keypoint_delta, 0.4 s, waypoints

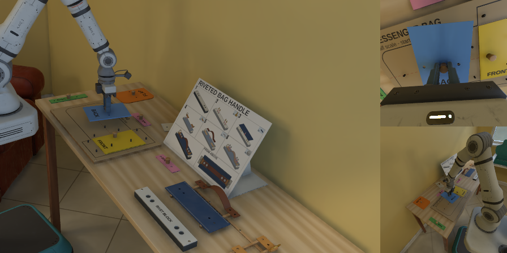R -273 875 1726, 1 100 0, 42 0 -91, 18. Camera 955, 4 47 88, 100 -9 0

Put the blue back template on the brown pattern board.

R478516482503500482494500517
